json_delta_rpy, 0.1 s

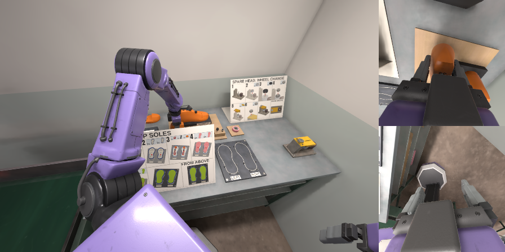R 354 -235 231, 0 0 -100, 0 -100 0, 94. L 472 480 68, 0 0 -100, 59 81 0, 55. Base. Head 41 45. Camera 112 54 647, 53 47 -71, 66 -75 0

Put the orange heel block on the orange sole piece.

{"left": {"position": {"x": -4.2, "y": 11.7, "z": 18.6}, "rotation": {"roll": 0.0, "pitch": -0.1, "yaw": 0.2}, "grip": 0.47}}
